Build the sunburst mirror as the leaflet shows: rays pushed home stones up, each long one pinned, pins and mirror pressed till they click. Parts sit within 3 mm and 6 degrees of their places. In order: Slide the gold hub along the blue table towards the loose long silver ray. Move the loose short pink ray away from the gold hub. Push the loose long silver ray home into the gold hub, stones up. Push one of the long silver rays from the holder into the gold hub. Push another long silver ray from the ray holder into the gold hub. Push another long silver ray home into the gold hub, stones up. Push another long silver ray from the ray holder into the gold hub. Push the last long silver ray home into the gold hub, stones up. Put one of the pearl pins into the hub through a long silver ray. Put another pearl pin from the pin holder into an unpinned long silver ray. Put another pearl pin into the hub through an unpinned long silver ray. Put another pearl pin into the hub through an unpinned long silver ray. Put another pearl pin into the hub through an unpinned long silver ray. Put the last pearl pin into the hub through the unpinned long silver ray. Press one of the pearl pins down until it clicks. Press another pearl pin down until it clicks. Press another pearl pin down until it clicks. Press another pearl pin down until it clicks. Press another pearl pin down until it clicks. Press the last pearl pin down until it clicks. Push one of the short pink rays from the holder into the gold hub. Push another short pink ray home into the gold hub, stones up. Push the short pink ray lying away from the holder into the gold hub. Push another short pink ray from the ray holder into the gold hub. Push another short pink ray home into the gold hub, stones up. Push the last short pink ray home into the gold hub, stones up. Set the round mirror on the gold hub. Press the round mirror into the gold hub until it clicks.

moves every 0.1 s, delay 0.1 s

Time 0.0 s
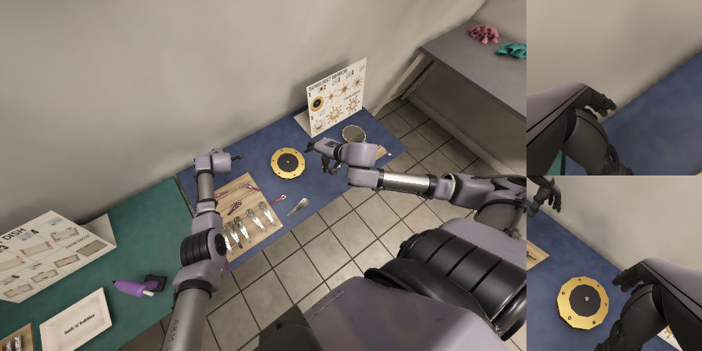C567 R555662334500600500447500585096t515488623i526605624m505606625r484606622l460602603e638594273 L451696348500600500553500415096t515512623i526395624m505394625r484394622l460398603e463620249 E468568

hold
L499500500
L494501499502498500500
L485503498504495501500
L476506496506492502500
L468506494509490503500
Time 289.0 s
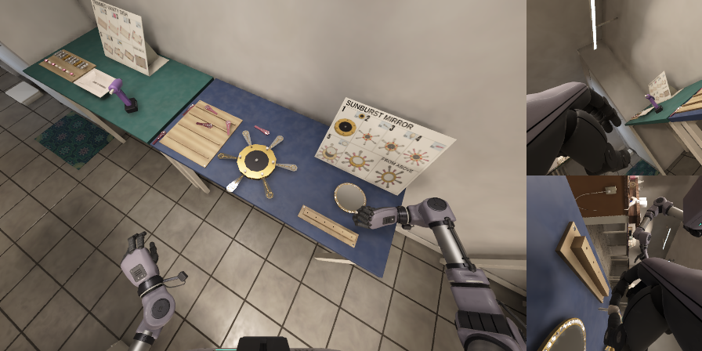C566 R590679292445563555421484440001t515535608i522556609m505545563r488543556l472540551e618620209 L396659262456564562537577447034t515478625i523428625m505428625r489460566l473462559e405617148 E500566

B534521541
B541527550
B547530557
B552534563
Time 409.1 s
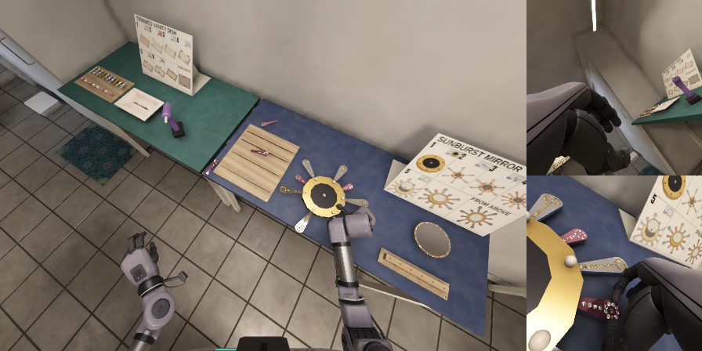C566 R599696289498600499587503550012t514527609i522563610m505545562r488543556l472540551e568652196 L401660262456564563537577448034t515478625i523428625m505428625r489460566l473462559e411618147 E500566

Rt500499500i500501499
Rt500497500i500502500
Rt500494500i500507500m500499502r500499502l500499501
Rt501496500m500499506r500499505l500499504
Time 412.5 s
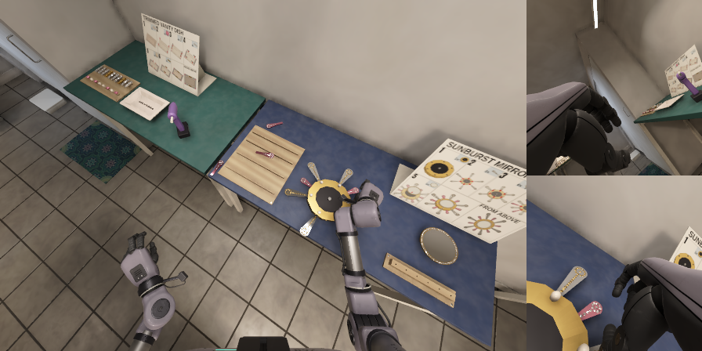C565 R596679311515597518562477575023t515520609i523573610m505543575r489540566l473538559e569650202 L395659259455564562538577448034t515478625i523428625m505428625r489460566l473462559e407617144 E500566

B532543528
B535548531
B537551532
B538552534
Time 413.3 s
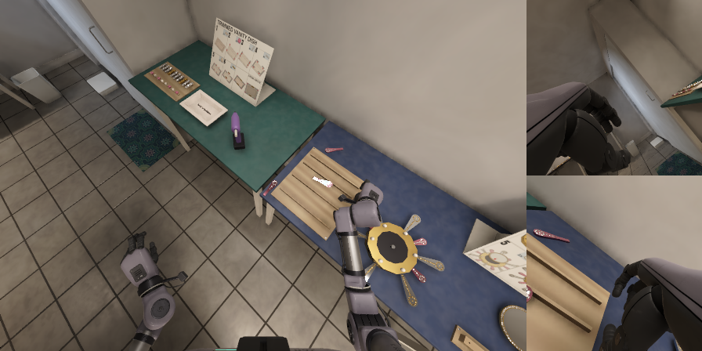C566 R597681310515597518564477573023t515520609i523573610m505543575r489540566l473538559e568653200 L394661263456564563536577447034t515478625i523428625m505428625r489460566l473462559e405619147 E500566

B519525517
B512516511
hold
hold
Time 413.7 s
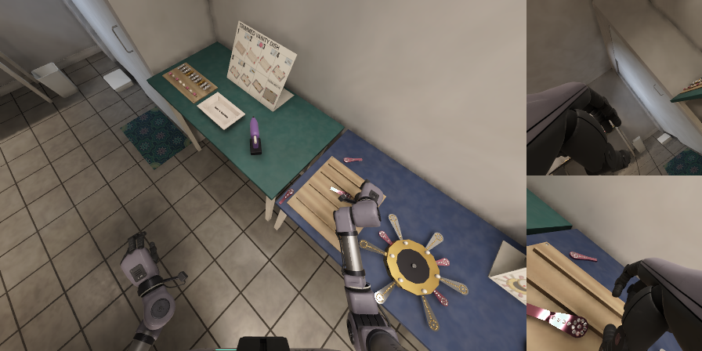C566 R602681312515597518563477574023t515520609i523573610m505543575r489540566l473538559e573653203 L400661261455564562537577448034t515478625i523428625m505428625r489460566l473462559e412619145 E500566

hold
hold
hold
hold
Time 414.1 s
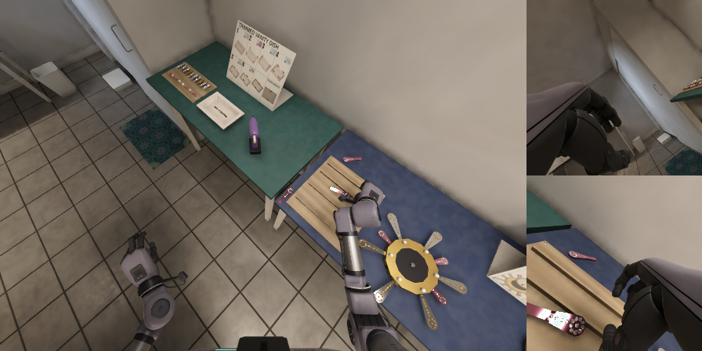C566 R603681311515597518563477574023t515520609i523573610m505543575r489540566l473538559e573653203 L401661260455564562537577448034t515478625i523428625m505428625r489460566l473462559e412619145 E500566

hold
R497505501
R495511502
R492518504500501501500
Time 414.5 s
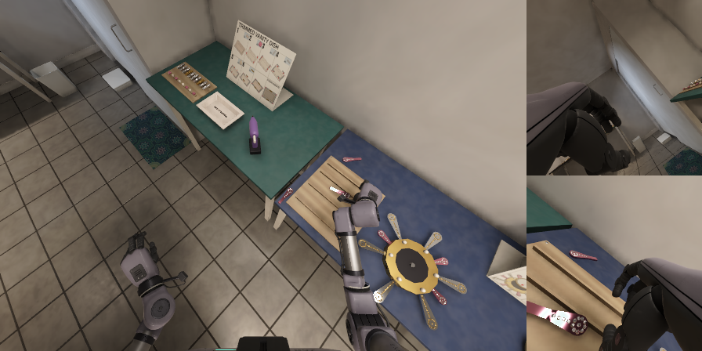C566 R602683311515597518563477574023t515520609i523573610m505543575r489540566l473538559e572653203 L401662260455564562537577448034t515478625i523428625m505428625r489460566l473462559e412619145 E500566

R490521505
R491521505
R495518504499500500500
R499515503
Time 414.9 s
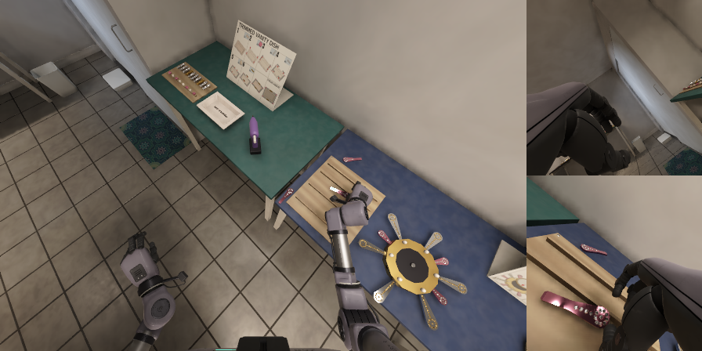C566 R598692313514597517564478574023t515520609i523573610m505543575r489540566l473538559e567654205 L401661260455564562537577448034t515478625i523428625m505428625r489460566l473462559e412619145 E500566

R501511502
R501506501
R501502500
hold
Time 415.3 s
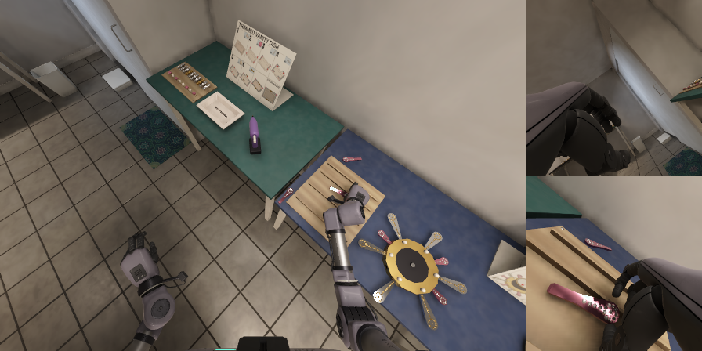C566 R599695314514598517563478574023t515520609i523573610m505543575r489540566l473538559e566654206 L401662260455564562537577448034t515478625i523428625m505428625r489460566l473462559e412619145 E500566

hold
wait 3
R500502501
R500503501
R500503501501501500500
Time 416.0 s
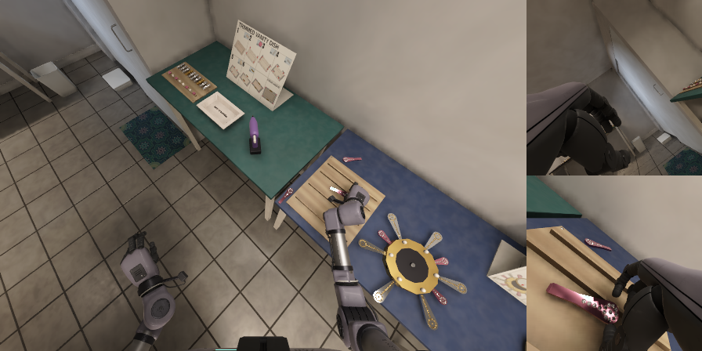C566 R599696314514598517563478574023t515520609i523573610m505543575r489540566l473538559e567654206 L401662260455564562537577448034t515478625i523428625m505428625r489460566l473462559e412619145 E500566

R501503500
R500500500500500500500
R500500499
hold
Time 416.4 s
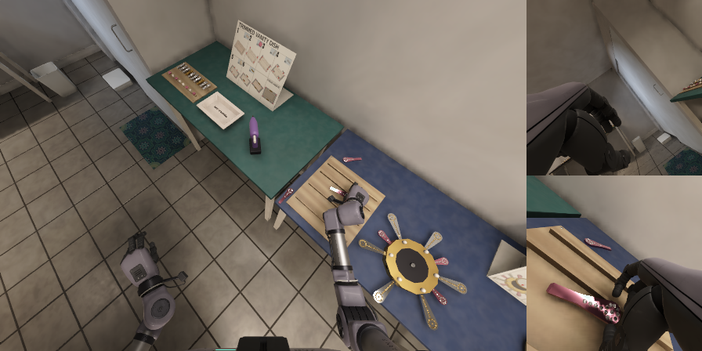C566 R599696314514597518564478573023t515520608i523573610m505543575r489540566l473538559e566654207 L401662260455564562537577448034t515478625i523428625m505428625r489460566l473462559e412619145 E500566

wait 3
Rt500502500i500499500
Rt500505500i499495500
Rt500505500
Ri499495500
Ri499495500
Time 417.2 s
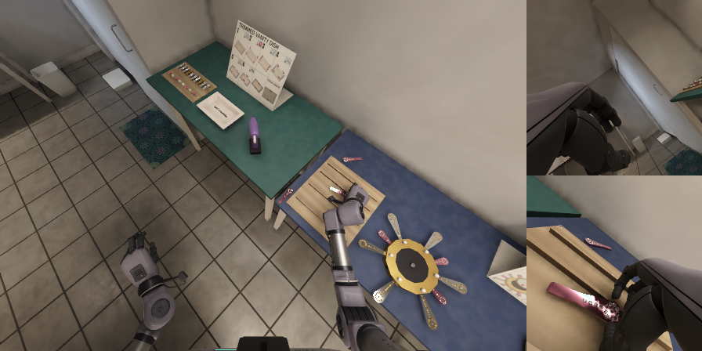C566 R599696314514597518564478574018t515524608i523569610m505543575r489540566l473538559e566654206 L401662260455564562537577448034t515478625i523428625m505428625r489460566l473462559e412619145 E500566

Rt500501500i499495500
Rt500502500i500500499
Rt500503500
Rt500503500i500501499
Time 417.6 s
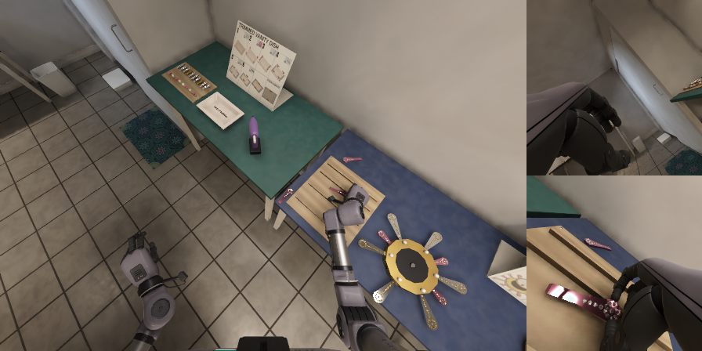C566 R599696314514597518564477573014t515526608i523566610m505543575r489540566l473538559e566654206 L401662261455564562537577448034t515478625i523428625m505428625r489460566l473462559e412619145 E500566

Rt500503500
Rt500503500
Rt500501500
Rt501502498i500496498m500500499
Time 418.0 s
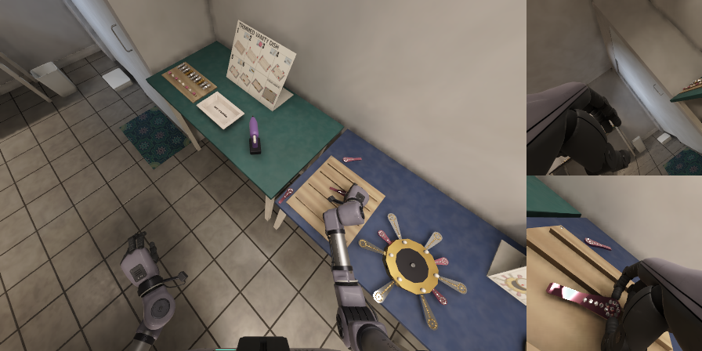C566 R599696314514597518564478573011t515529609i523567609m505543575r489540566l473538559e566654206 L401662260455564562537577448034t515478625i523428625m505428625r489460566l473462559e412619145 E500566

R501501500m500500497r500500498l500500499
Ri500495499r500500497l500500498
R500501500t500504499m500500497r500500497l500500497
R500502500t500505499i500496499m500500497r500500497
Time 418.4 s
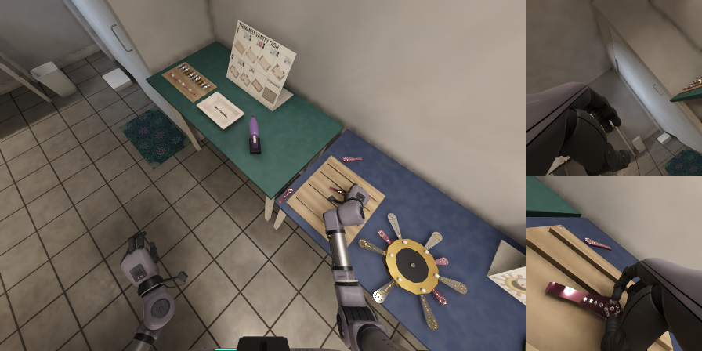C566 R599696314514597518564477574011t516529608i523566608m505543572r489540564l473538558e567654206 L401662260455564562537577448034t515478625i523428625m505428625r489460566l473462559e412619145 E500566

Rt501506498i500495499m500500497l500500498
Rt501507498m500500497r500501498l500501498
Rt501508497i500494498
Ri499493498r500501499
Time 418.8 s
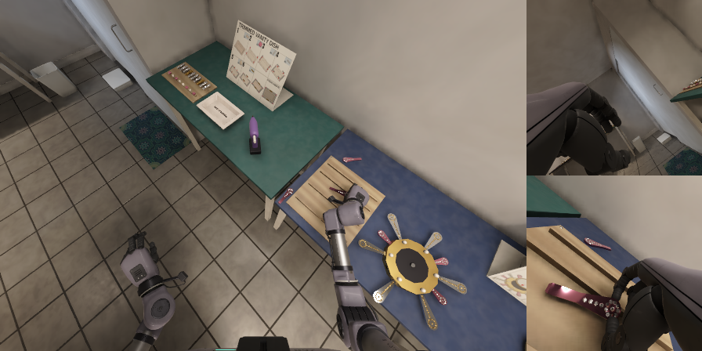C566 R599696314514597518564477573010t515529608i523565608m505543568r489540561l473538555e567654206 L401662260455564562537577448034t515478625i523428625m505428625r489460566l473462559e412619145 E500566

Rt501509497
Rt501510497i499492498
R500500500t501510496i499492497m500501499r500500499l500500499
R500494500t502511496i499491497
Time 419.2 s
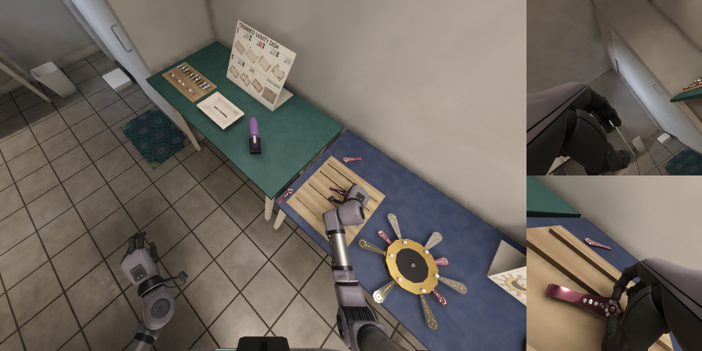C566 R599696314514597518564477573010t515529608i523565608m505543567r488541560l473539554e567654206 L401662260455564562537577448034t515478625i523428625m505428625r489460566l473462559e412619145 E500566

R500487500t502512495i499490496
R500479500t503513494i499489496m500500499r500501499
R500474500t503514494
R502476499499503500500t503515493i499489495m500500499l500501499
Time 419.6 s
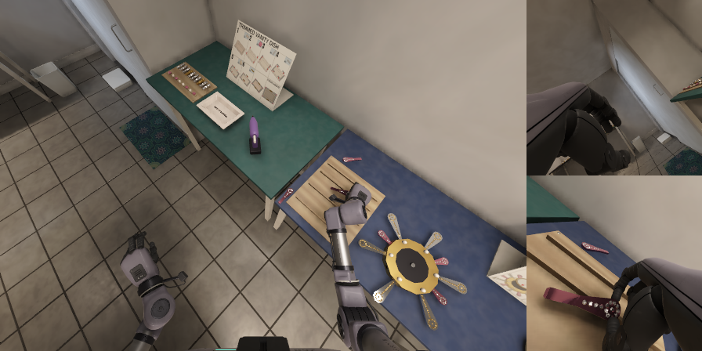C566 R599691314514597518564477573010t514529609i522564608m505544566r488541559l473539554e567654206 L401661260455564562537577448034t515478625i523428625m505428625r489460566l473462559e412619145 E500566

R506482497498508501500
R512492493497517503500t503517492i499488495m500500499r500500499
R520500489496527505500
R525505486496534506500t504518491i499487495m500500499l500500499
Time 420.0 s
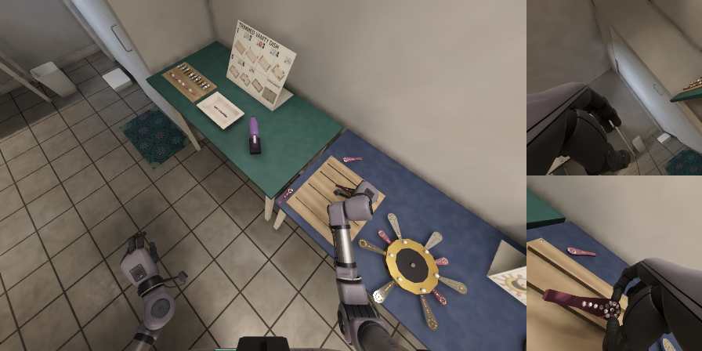C566 R602684312514598513574481565010t514529609i522563608m505544565r488542558l472540553e568653209 L401661260455564562537577448034t515478625i523428625m505428625r489460566l473462559e412619145 E500566

R528505485496536507500t505519490m500500499r500501499
R528506485496537508500
R527505485497535508500t505520489i499486494m500501499r500501499
R521504488498528506500
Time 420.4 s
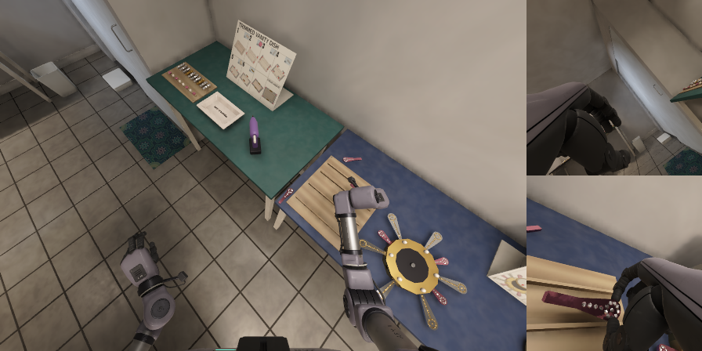C566 R613686306506600502598493519009t514529609i522563608m505544564r488543557l472540552e574652219 L401661260455564562537577448034t515478625i523428625m505428625r489460566l473462559e412619145 E500566

R514503491499519504500
R507502496499510502500
hold
hold
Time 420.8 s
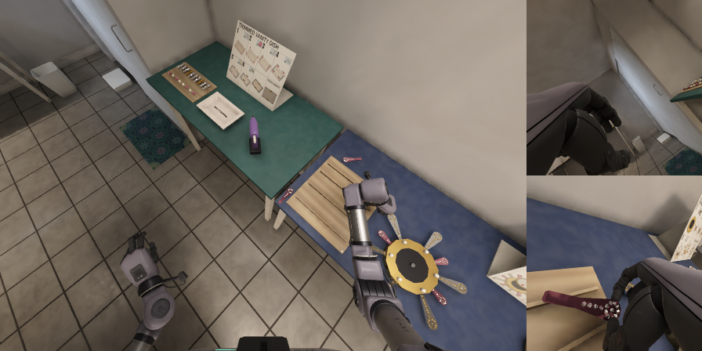C566 R620687302500600500599500489010t514529609i522563608m505545563r488543556l472540552e580649224 L401662260455564562537577448034t515478625i523428625m505428625r489460566l473462559e412619145 E500566

hold
R500500499
B497502494
R500500500 B492505482
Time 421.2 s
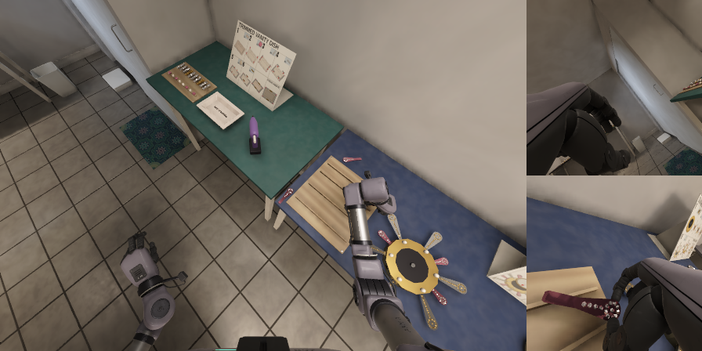C566 R620687301500600499599500488010t514529609i522563608m505545563r488543556l472540552e580649225 L401662261455564562537577448034t515478625i523428625m505428625r489460566l473462559e412619145 E500566

B485510468
B478514454
B473517444
Rt506520488i499487495m500500499r500500499l500501499 B469520434
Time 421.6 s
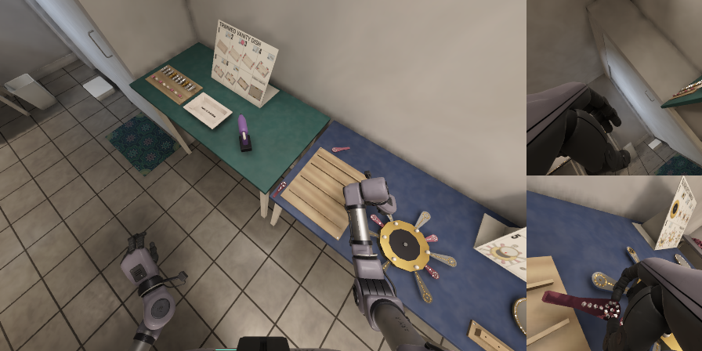C565 R621685297500600499599500485010t514529609i522563608m505545563r488543556l472540552e579647225 L401659263457564564536577447034t515478625i523428625m505428625r489460566l473462559e410617147 E500566

B467522430
B466523428
B467523429
B470521435
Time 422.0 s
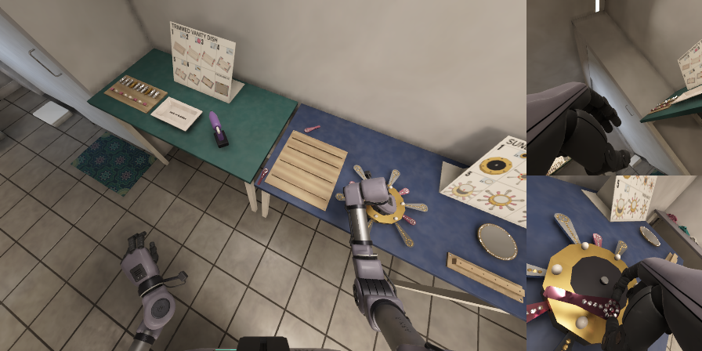C565 R620686293499600499599501484010t515529609i522563609m505545563r488543556l472541551e577648222 L400660261457564564535577446034t515478625i523428625m505428625r489460566l473462559e408618146 E500566

B473519440
B478515452
B483511465
B490506478
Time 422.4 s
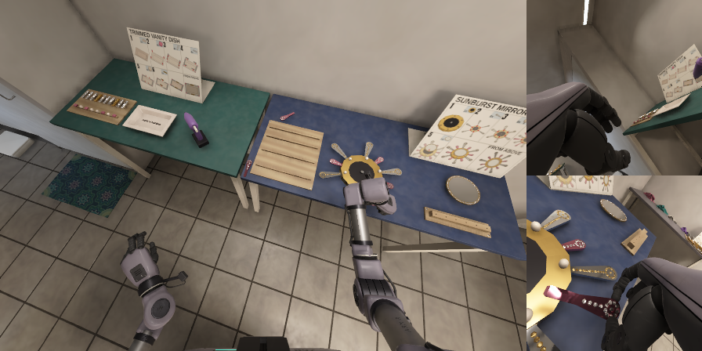C566 R617689296499600499599501486010t515529609i522563609m505545563r488543556l472541551e576651222 L397663260456564563536577447034t515478625i523428625m505428625r489460566l473462559e407621145 E500566

hold
hold
hold
hold
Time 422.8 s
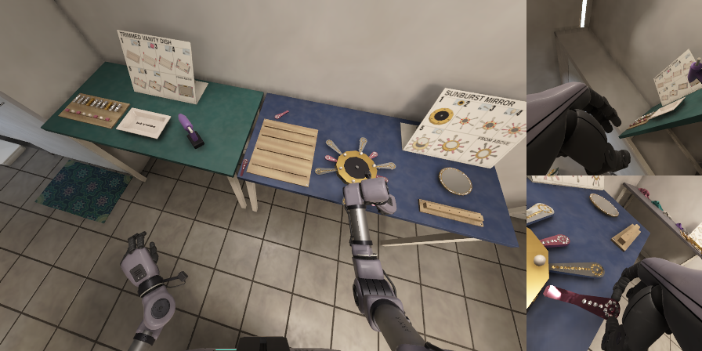C566 R619684299500600499599500486010t515529609i522563609m505545563r488543556l472541551e577647223 L399659264457564563536577447034t515478625i523428625m505428625r489460566l473462559e407617148 E500566

hold
hold
R499505500502502499500
R498511500503503499500
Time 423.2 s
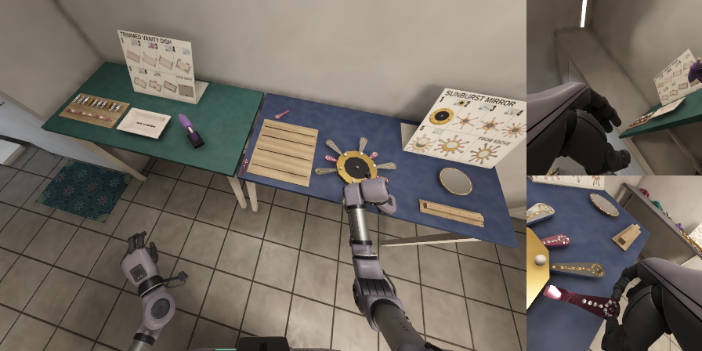C566 R619685299500600500599500485010t515529609i522563609m505545563r488543556l472541551e577647223 L399659263457564563536577447034t515478625i523428625m505428625r489460566l473462559e407617148 E500566

R497516499504504498500
R497518500505504498500
R498517500504503499500
R500512500
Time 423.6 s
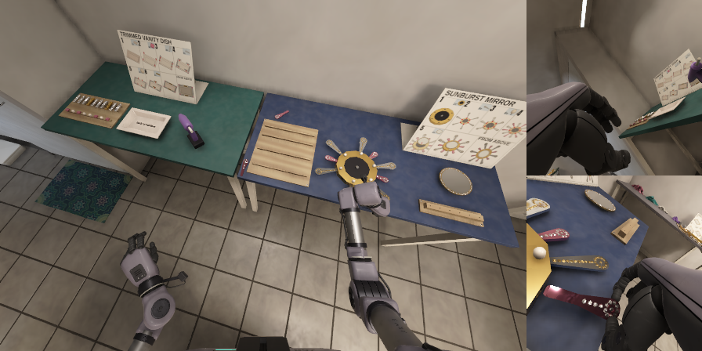C566 R618692299502600506598499480010t515529609i522563609m505545563r488543556l472541551e574648222 L399659263457564563536577447034t515478625i523428625m505428625r489460566l473462559e407617148 E500566

R500506501
Rt504521487
R500500500
hold
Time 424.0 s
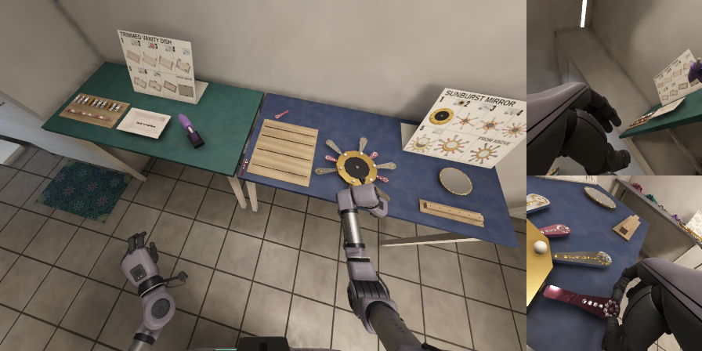C566 R618694300503600507598499479010t515529609i522564609m505545563r488543556l472541551e573648221 L399659263457564563536577447034t515478625i523428625m505428625r489460566l473462559e407617148 E500566

R500500500499500501500
R501500500498500505500
R502500501496501511500
R504499501493502520500
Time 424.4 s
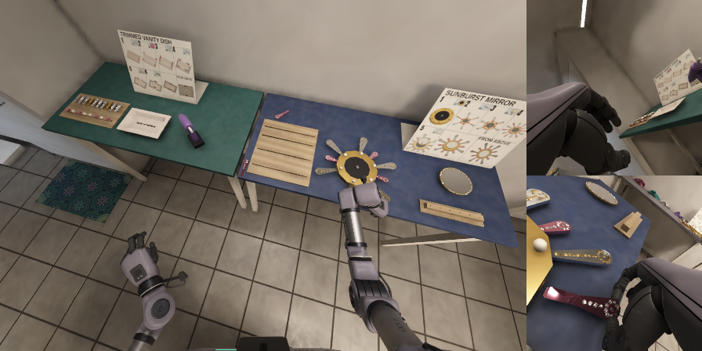C566 R618694299497600504598504479010t515530609i522564609m505545563r488543556l472541551e574647222 L399659263457564563536577447034t515478625i523428625m505428625r489460566l473462559e407617148 E500566

R504499502491502526500
R503499501492502522500
R501499500495501515500
R500500500498500508500
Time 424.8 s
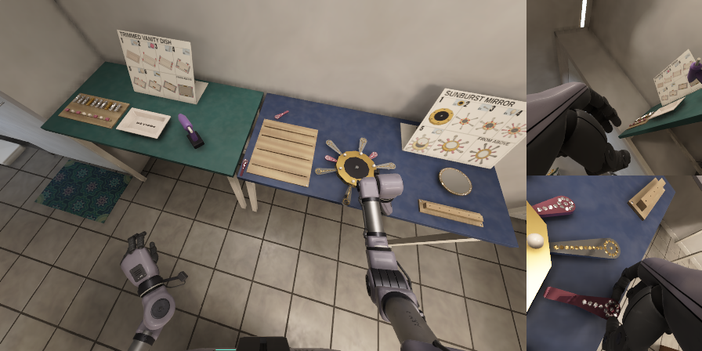C566 R618694299466594494591532474010t515530609i522564609m505545563r488543556l472541551e585642229 L400659263457564563536577447034t515478625i523428625m505428625r489460566l473462559e407617148 E500566

R500500500499500503500
hold
R500500500
hold
R500499501499501500500
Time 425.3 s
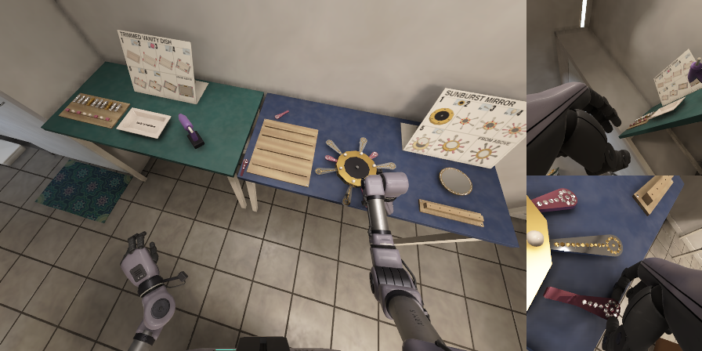C566 R618694299461592493589536474010t515530609i522564609m505545563r488543556l472541551e588641230 L399659263457564563536577447034t515478625i523428625m505428625r489460566l473462559e407617148 E500566

hold
R500499502499501501500
R500499501498501501500
hold
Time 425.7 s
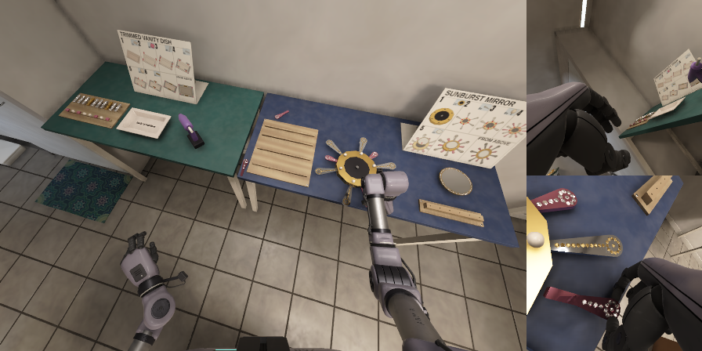C566 R618694300460592492589536472010t515530609i522564609m505545563r488543556l472541551e588640232 L399659263457564563536577447034t515478625i523428625m505428625r489460566l473462559e407617148 E500566

hold
hold
hold
R500501501501500496500i499487496
